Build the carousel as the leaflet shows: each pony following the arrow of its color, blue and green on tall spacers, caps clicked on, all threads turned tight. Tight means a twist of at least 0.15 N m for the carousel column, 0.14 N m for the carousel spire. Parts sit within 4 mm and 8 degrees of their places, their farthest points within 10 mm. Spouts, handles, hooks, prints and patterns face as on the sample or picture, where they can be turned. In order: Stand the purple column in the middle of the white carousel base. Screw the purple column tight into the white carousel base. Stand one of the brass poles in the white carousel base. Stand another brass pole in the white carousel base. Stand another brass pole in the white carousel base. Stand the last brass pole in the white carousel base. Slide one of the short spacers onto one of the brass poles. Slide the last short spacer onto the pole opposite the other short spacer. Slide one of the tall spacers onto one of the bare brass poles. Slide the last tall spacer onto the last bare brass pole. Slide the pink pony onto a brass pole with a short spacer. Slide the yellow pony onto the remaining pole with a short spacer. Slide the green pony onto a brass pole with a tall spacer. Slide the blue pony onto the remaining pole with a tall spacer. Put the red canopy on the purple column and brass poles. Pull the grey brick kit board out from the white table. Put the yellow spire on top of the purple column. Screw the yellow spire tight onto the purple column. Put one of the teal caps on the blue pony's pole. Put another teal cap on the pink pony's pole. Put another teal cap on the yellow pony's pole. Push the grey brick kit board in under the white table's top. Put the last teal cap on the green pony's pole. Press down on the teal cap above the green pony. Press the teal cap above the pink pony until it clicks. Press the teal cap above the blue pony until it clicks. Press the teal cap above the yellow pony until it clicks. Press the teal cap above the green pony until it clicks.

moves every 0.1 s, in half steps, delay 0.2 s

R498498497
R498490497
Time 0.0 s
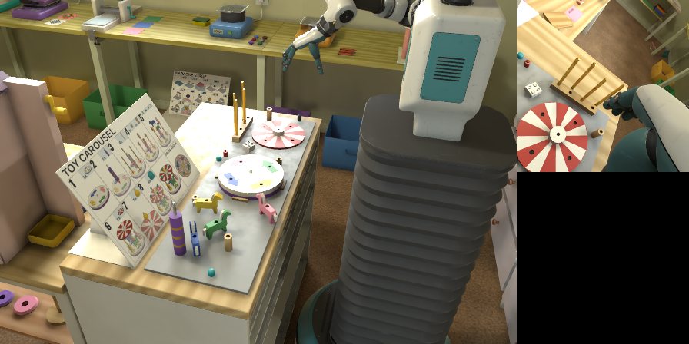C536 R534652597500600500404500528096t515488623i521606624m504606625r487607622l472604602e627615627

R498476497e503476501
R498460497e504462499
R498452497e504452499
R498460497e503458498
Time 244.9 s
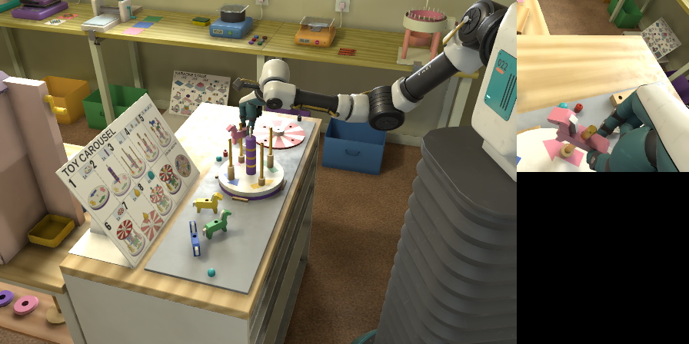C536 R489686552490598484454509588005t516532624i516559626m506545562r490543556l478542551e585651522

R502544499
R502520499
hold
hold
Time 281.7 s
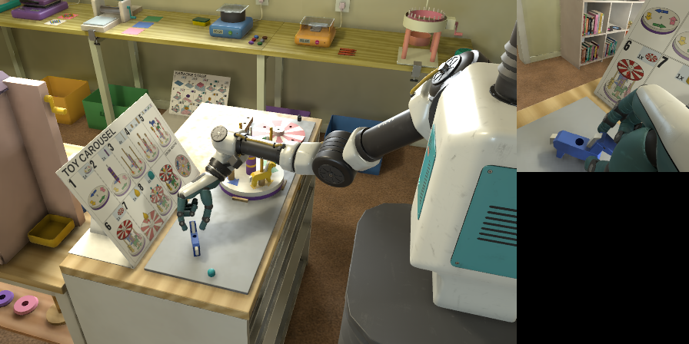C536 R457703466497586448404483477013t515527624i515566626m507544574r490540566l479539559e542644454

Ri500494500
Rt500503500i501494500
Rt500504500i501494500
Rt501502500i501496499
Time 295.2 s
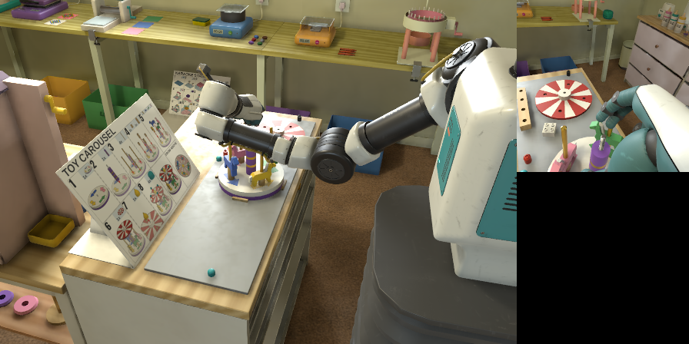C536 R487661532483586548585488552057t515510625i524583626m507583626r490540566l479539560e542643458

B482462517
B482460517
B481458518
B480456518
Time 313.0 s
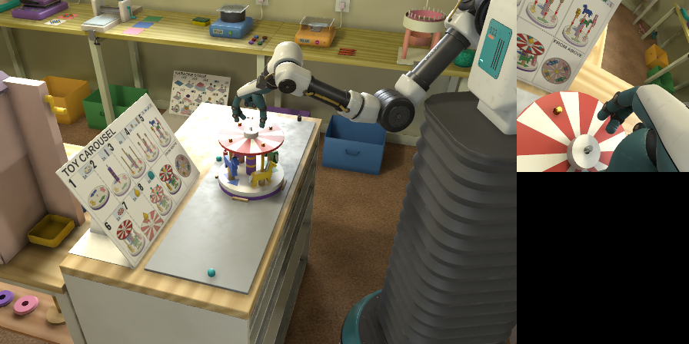C536 R492664534500600500413500550059t515502626i520594627m505560612r490540566l479539559e586648518

Rm501499488
Rm500500495
hold
B500499497
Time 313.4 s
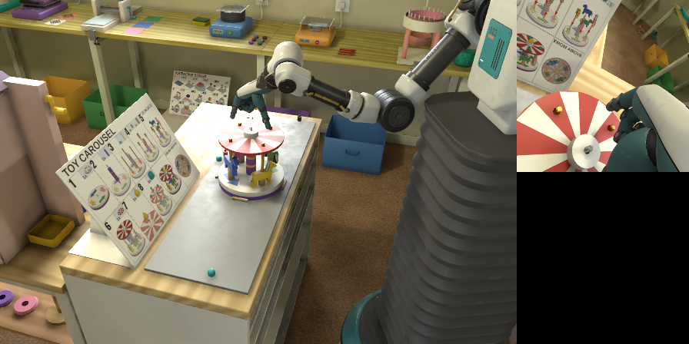C536 R492664534500600500413500550072t515488623i516606624m506544576r490540566l479539559e586648518

B500496488
B499493476
B499489463
B499485451
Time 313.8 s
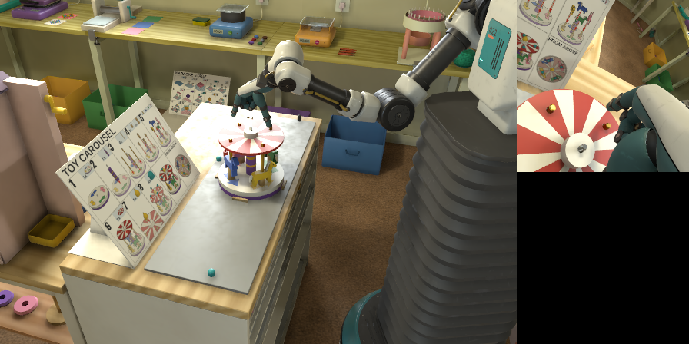C536 R494664540500600501415500553072t515488623i516606624m506544574r490540566l479539559e587648522

B499482440
B498479431
B497478427
B497477423
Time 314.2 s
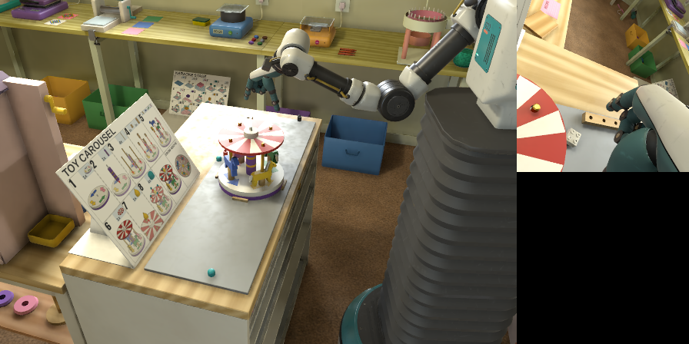C536 R504664572500600500425500566072t515488623i516606624m506544574r490540566l479539559e593648538

B497477422
B497477423
B498478425
B498480432
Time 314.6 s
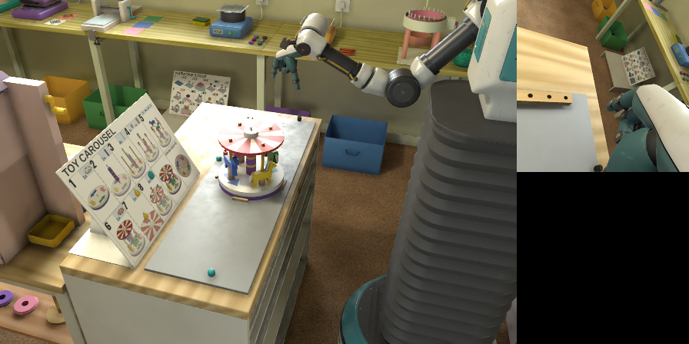C536 R527664611500600500442500582072t515488623i516606624m506544574r490540566l479539559e606648558

B498482439
B498485450
B499489461
B500492474
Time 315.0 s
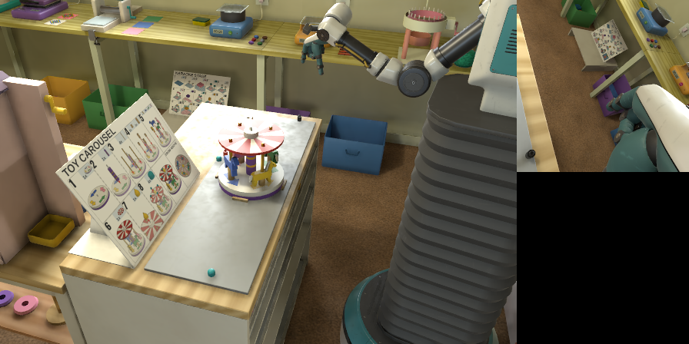C536 R551664638500600500458500591072t515488623i516606624m506544574r490540566l479539559e619648571

B500496487
hold
hold
hold
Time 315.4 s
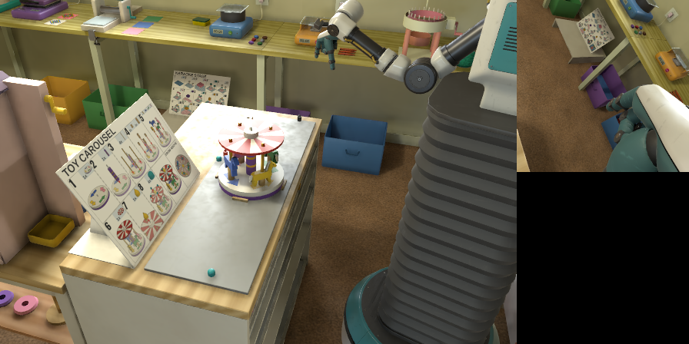C536 R558664645500600500462500593072t515488623i516606624m506544574r490540566l479539559e623647574

hold
hold
R521504488498494504500
R540510473496484508500
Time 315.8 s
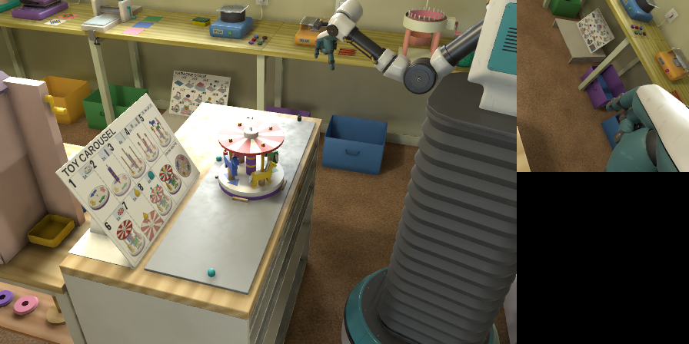C536 R558664644500600500462500593072t515488623i516606624m506544574r490540566l479539559e623648574

R564518459494476513500
R580522451492472517500
R590528447491468518500
R592528448489466519500
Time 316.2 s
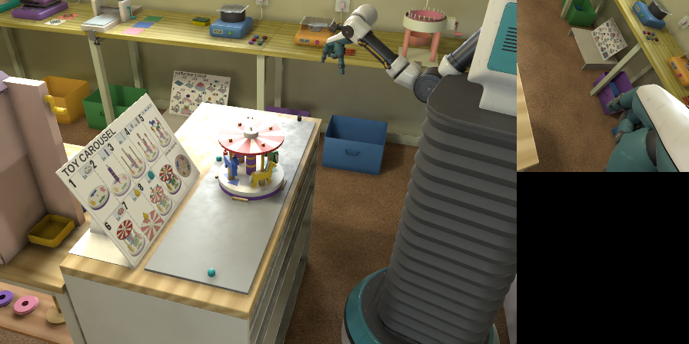C536 R570668637492600496449500586072t515488623i516606624m506544574r490540566l479539559e637657570

R590528447489466519500
R589530445489464519500
R584530442489464519500
R575530435488466518500
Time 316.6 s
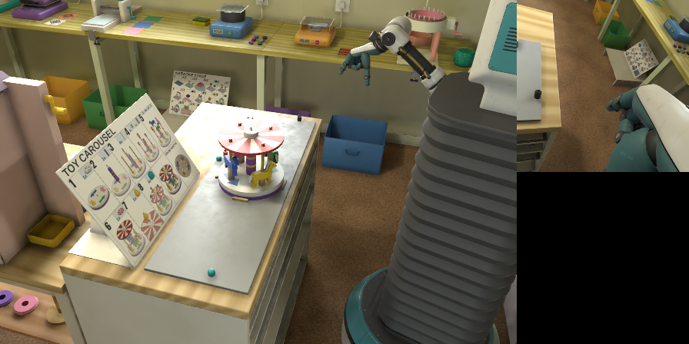C536 R588674626481597486429496571072t515488623i516606624m506544574r490540566l479539559e670665571

R560530428488466518500
R549530422489466519500
R534530414489466519500
R521532409489466519500
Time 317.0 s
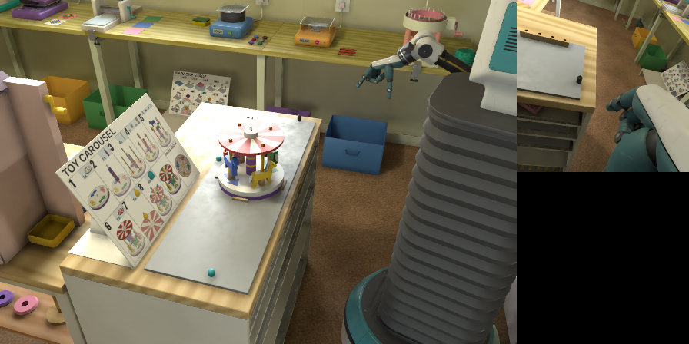C536 R601680611473593473415490551072t515488623i516606624m506544574r490540566l479539559e704659576

R511532406489466519500
R504532401489464519500
R501532401489464519500
R501534401488466518500
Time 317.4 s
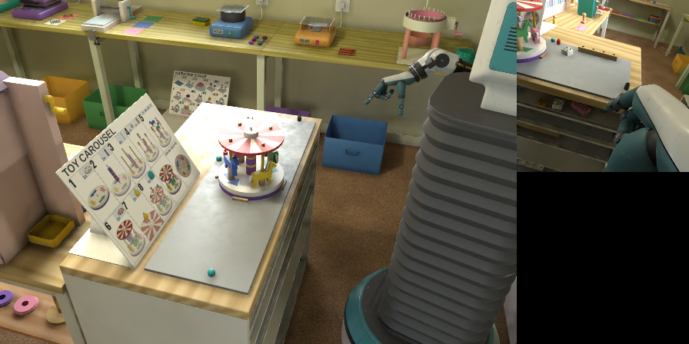C536 R605687591469586459406481529072t515488623i516606624m506544574r490540566l479539559e713656568

R502534402490468517500
R501530408490468517500
R499524426492474513500
R497516449494482509500
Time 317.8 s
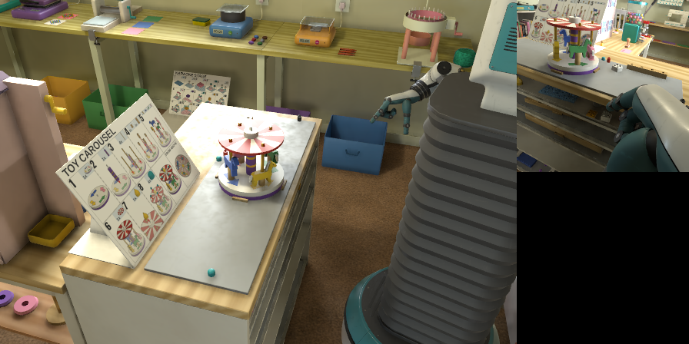C536 R606693570470579446405470509072t515488623i516606624m506544574r490540566l479539559e711657555

R497508473496490505500
hold
R497500499
hold
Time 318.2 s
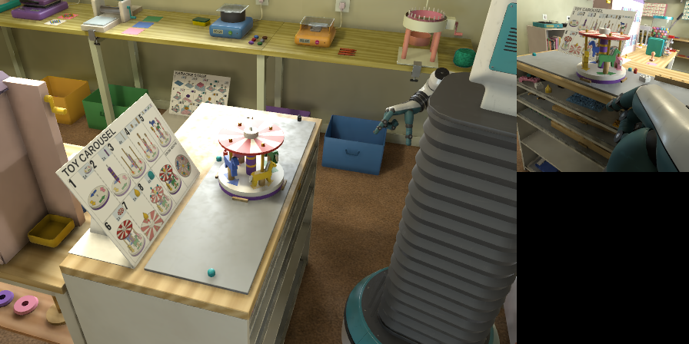C536 R606695563471576441406465502072t515488623i516606624m506544574r490540566l479539559e709658552

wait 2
R496500501
R494502502
R494502502
hold
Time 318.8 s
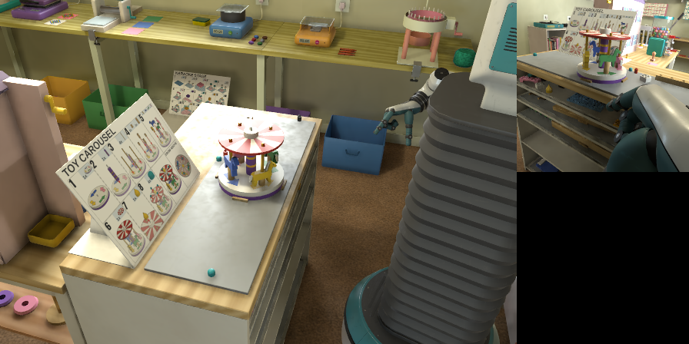C536 R606695563471576441406465502072t515488623i516606624m506544574r490540566l479539559e709658552

hold
hold
R499502498
R499510498e501510502
R497522499e501524502
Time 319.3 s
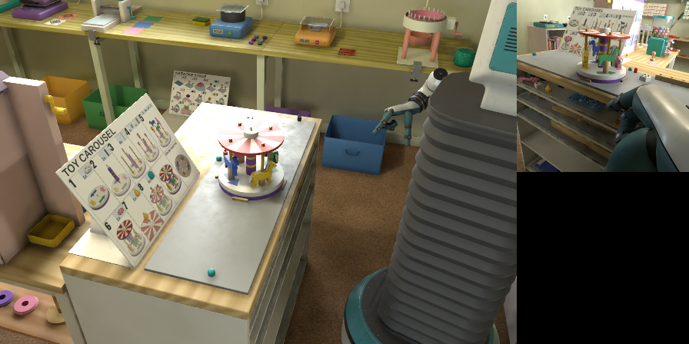C536 R605696563471576441406465502072t515488623i516606624m506544574r490540566l479539559e709659552

R497536499e501538502
R497542499e501544502
R497552499e501546502
R497550499e499546503
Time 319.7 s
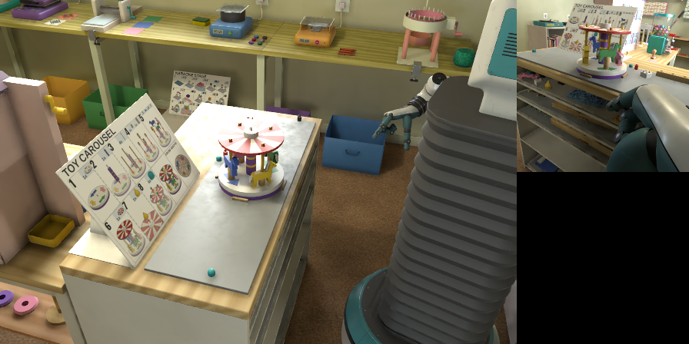C536 R606702563471576441406466502072t515488623i516606624m506544574r490540566l479539559e708665552

R497544499e502542503
R497538499e502540503
R499540498e502540503
R499538498e502540503
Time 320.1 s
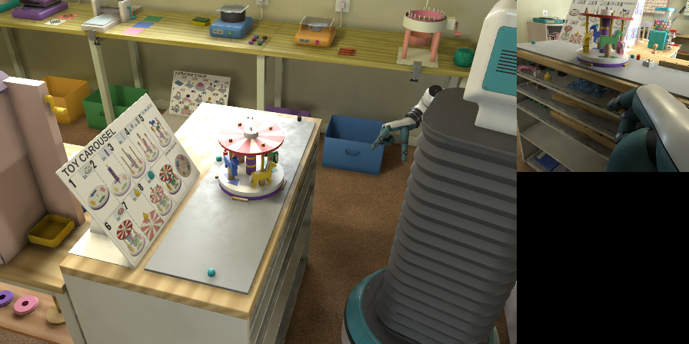C536 R605713563471576441406466502072t515488623i516606624m506544574r490540566l479539559e708674552

R497540499e502540503
R497538499e502540503
R497538499e503540505
R500538500e503540505
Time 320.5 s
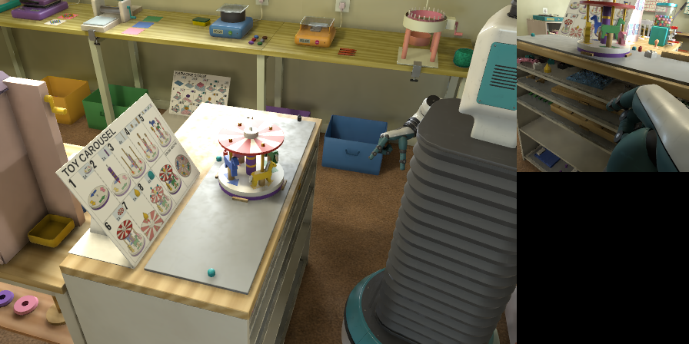C536 R605722563471576441406466502072t515488623i516606624m506544574r490540566l479539559e708683552

R499542498e502540503
R499544498e499540503
R497538499e501538504
R497536499e502538506
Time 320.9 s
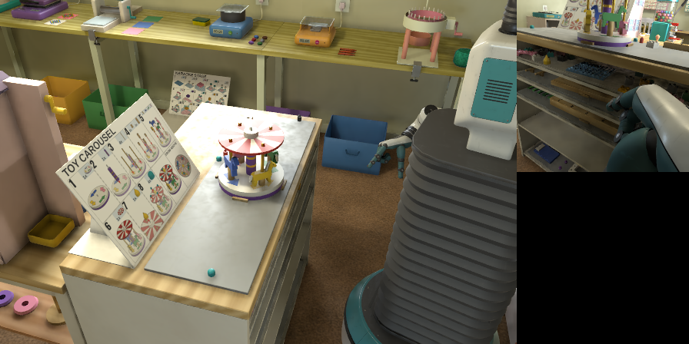C536 R606731563471576441406466502072t515488623i516606624m506544574r490540566l479539559e709691552

R497538499e501538504
R497536499e502538506
R497526499e504536507
R497514499e504526507
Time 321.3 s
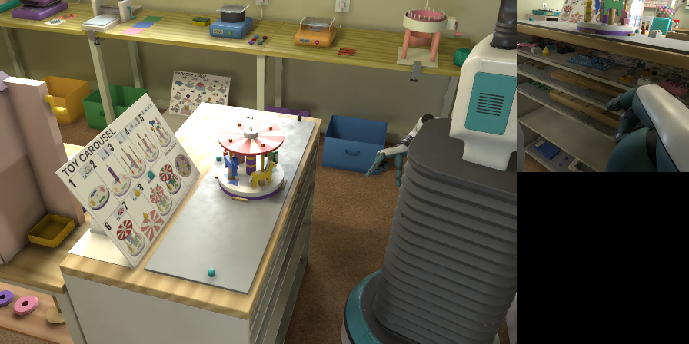C536 R605739563471576441406466502072t515488623i516606624m506544574r490540566l479539559e709700553

hold
hold
hold
hold
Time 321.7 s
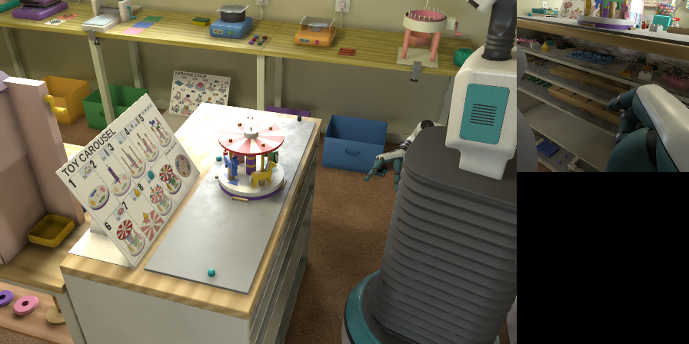C536 R605742563471576441406465502072t515488623i516606624m506544574r490540566l479539559e709703554

hold
R491500518506504501500
R481502539512510504500
R469504562521516505500
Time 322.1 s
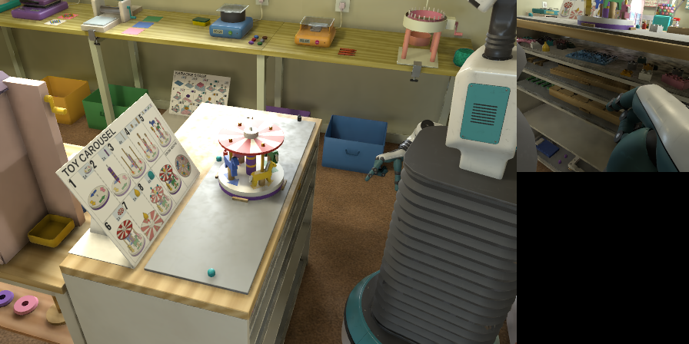C536 R605742565470576443406465502072t515488623i516606624m506544574r490540566l479539559e709703554

R462504576524520508500
R459504586527524508500
R456506589529524507500
R456506589530524509500
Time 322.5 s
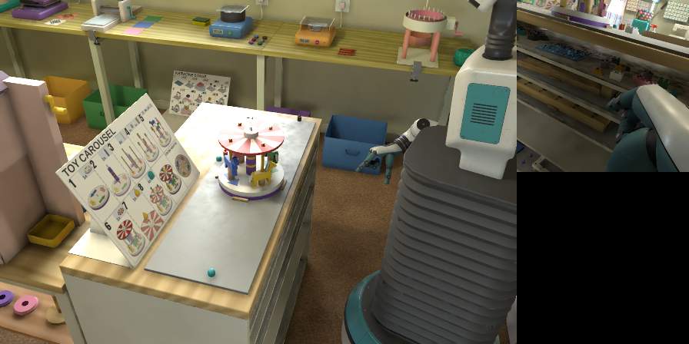C536 R597743580460582460409460508072t515488623i516606624m506544574r490540566l479539559e706705559

R456506589530524509500
R456506589530524509500
R454506589530524509500
R456506585527524508500
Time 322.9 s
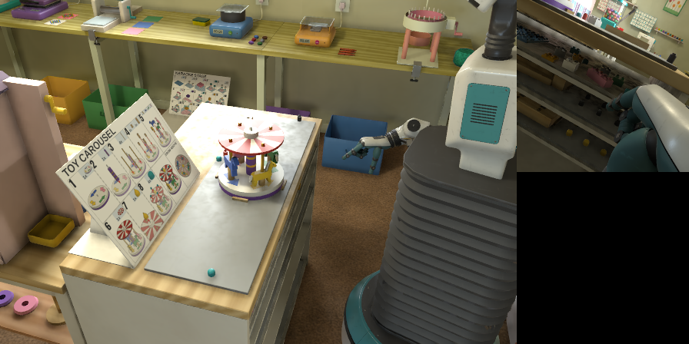C536 R588745601450585485414452514072t515488623i516606624m506544574r490540566l479539559e699708563

R460506577526522507500
R469504562521518505500
R476502543515514504500
R487500521509508503500
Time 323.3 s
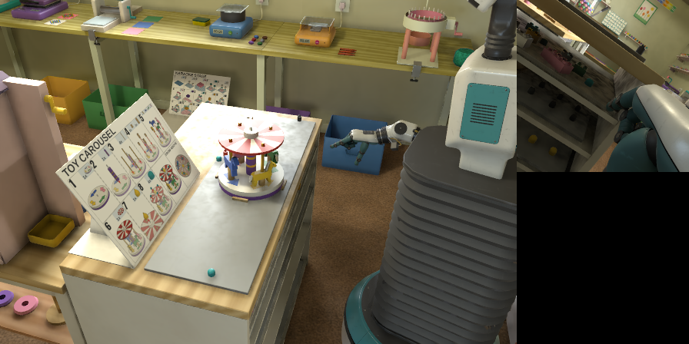C536 R580746618445583507419445518072t515488623i516606624m506544574r490540566l479539559e690711565

hold
hold
hold
hold
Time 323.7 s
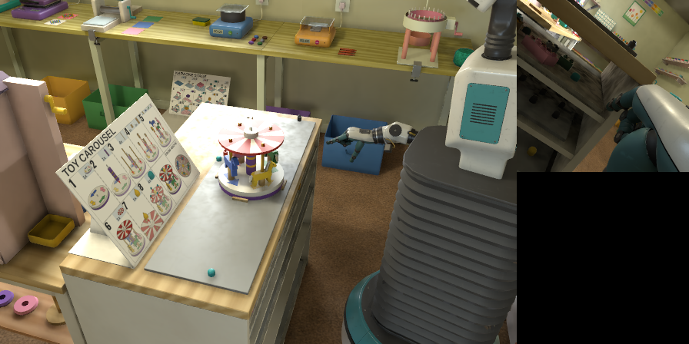C536 R578746621444582513420443518072t515488623i516606624m506544574r490540566l479539559e688712564

hold
R502498499
hold
hold
R501496497
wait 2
R483502507
R466506513
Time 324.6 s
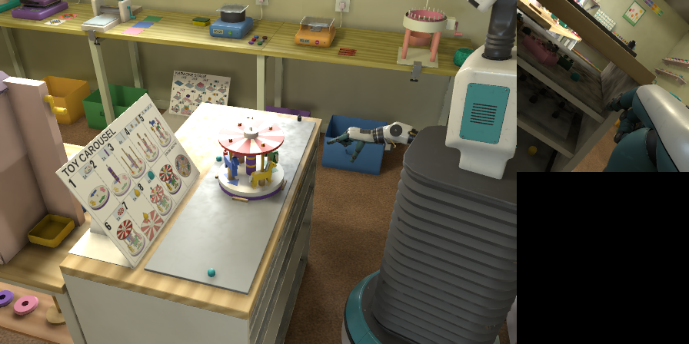C536 R579746621444582513420443518072t515488623i516606624m506544574r490540566l479539559e688712564

R453508520
R451510521
R452508522
R456508520
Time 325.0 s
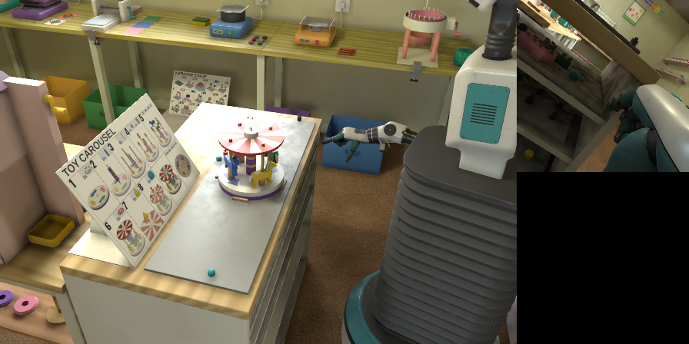C536 R571748624444582513420443518072t515488623i516606624m506544574r490540566l479539559e679713567

R466506518
R476504514
R488502508
R496500501
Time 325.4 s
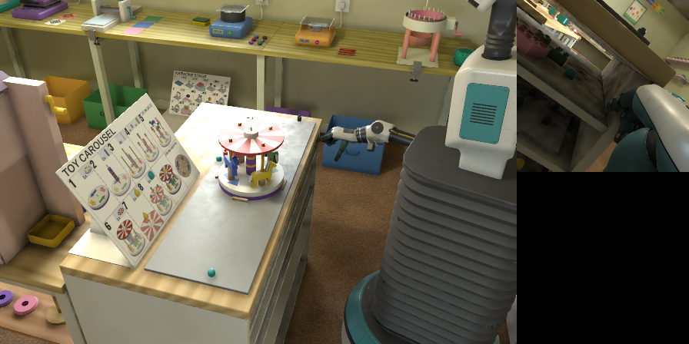C536 R563750629444582513420443518072t515488623i516606624m506544574r490540566l479539559e670714571

hold
hold
R501502497
R502508499
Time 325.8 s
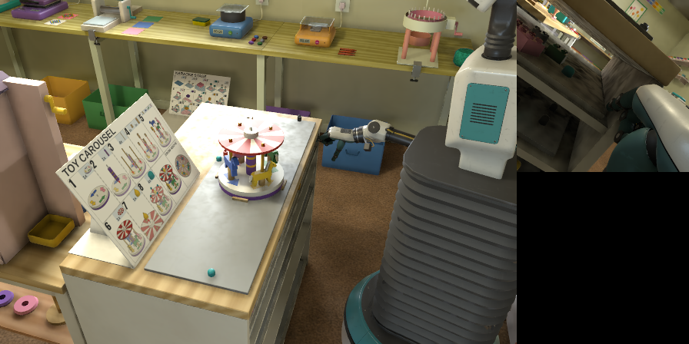C536 R562751630444582513420443518072t515488623i516606624m506544574r490540566l479539559e670714571

R502512499
R500512500
R502512499
R502512499
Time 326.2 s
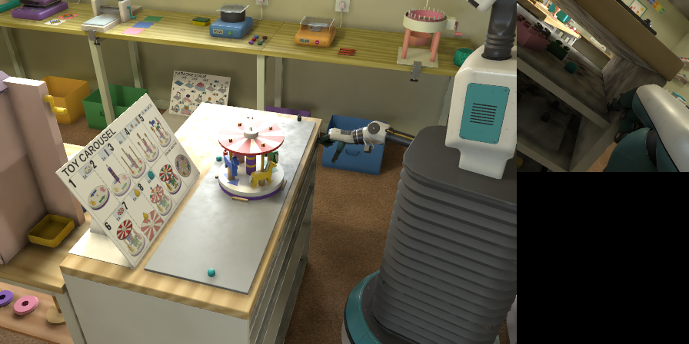C536 R562753630444582513420442518073t515488623i515607623m506544574r490540566l479539559e670714571

R501512497i500498501
R501512497
R499512498i501495502
R500510500
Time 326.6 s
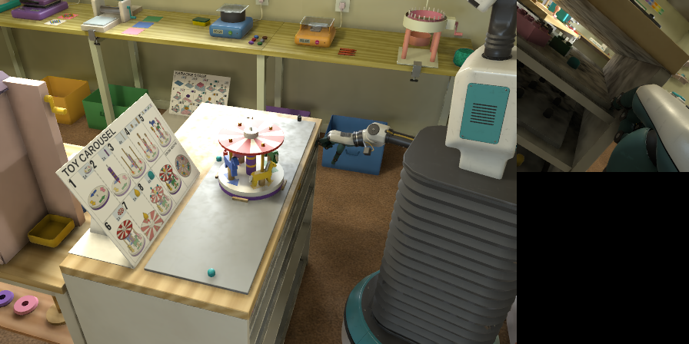C536 R562755630443581513421442518074t515488623i514609622m506544574r490540566l479539559e670714572

Ri501493503
Ri501492503
R501508497499498496500i501491503
R499506491499494496500i501490503
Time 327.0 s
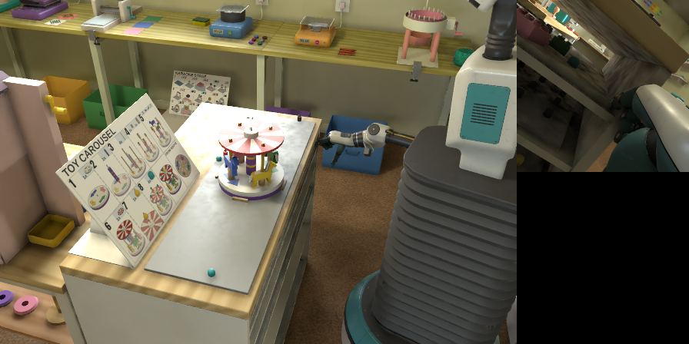C536 R562755630442581513421441518074t515488623i515609622m506544574r490540566l479539559e670714572

R496504486499490496500i501490504
R494502480499486496500i503489504
R494502477499486496500i505489504
R493502476499486496500i507489505
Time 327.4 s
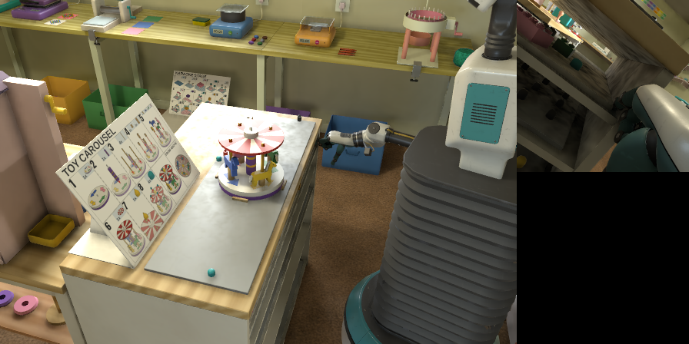C536 R562755629442581511420441514073t515488623i510608622m506544574r490540566l479539559e670713573

R493502476499484496500i507489504m500500501
R494502477499484496500i508490504
R494504473499484496500i509491504
Ri510491504
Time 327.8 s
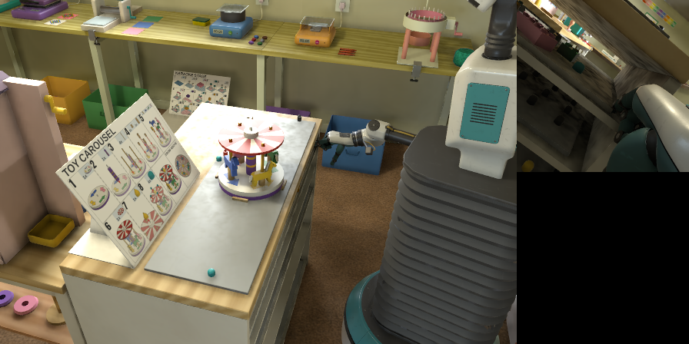C536 R561754627441581506420441509071t515488623i510605623m506544575r490540566l479539559e670713575

R495504472i511491504
Ri512492504
Ri513492503
R495506472i514493503
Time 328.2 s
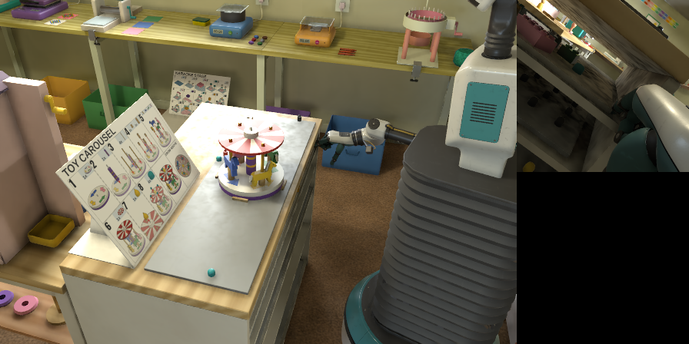C536 R561754627441581505420441509071t515488623i510604624m506544575r490540566l479539559e670713575

hold
R502508470i515495503
R511508466i516496503
R517508464i517496502
R520506462i518495503
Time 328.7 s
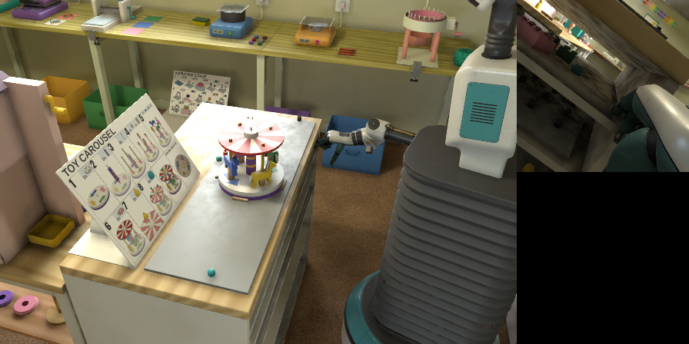C536 R561754627441581505420441509071t515488623i510603624m506544575r490540566l479539559e671713575

R522504464i519494503
R522504464i520495503
R519504463i521494503
R519504463
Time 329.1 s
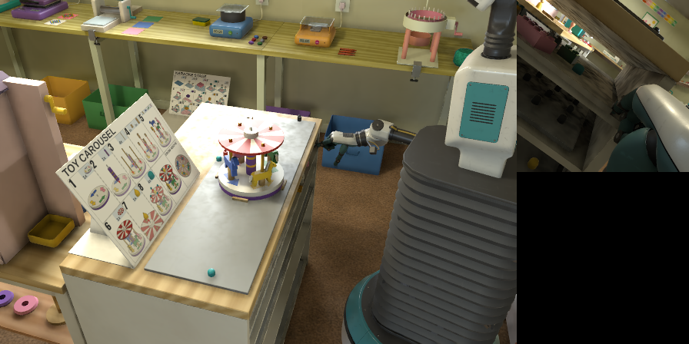C536 R565754625441581505420441510071t515488623i510604623m506544575r490540566l479539559e675713574

R519502463i522494503
R520500465
R518500466
R518500466
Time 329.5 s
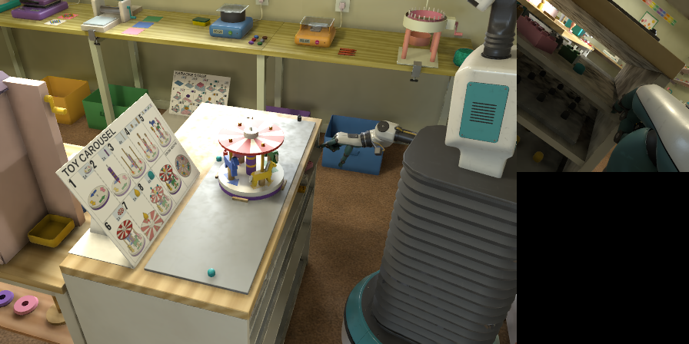C536 R570754624442581505420441510072t515488623i510605623m506544575r490540566l479539559e680713573

R518498466
R518498466
R517498467
R517498467
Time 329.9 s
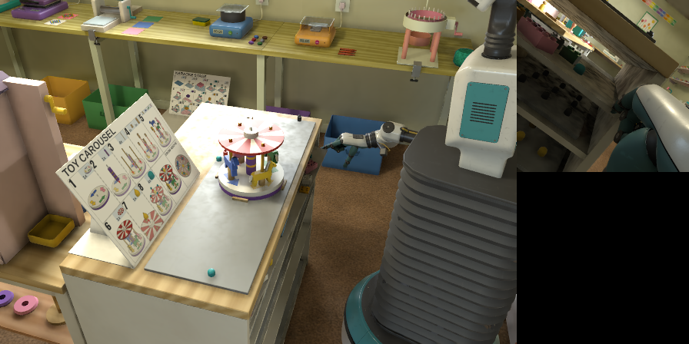C536 R574754622442581505420442510071t515488623i510605623m506544575r490540566l479539559e685712572

R512498468
hold
hold
Ri522495502
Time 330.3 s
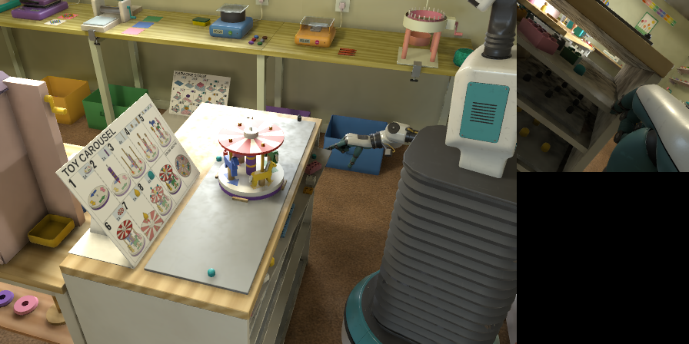C536 R578754621442581505419442510071t515488623i510604623m506544575r490540566l479539559e689711572

hold
Ri522496502
hold
R499498484
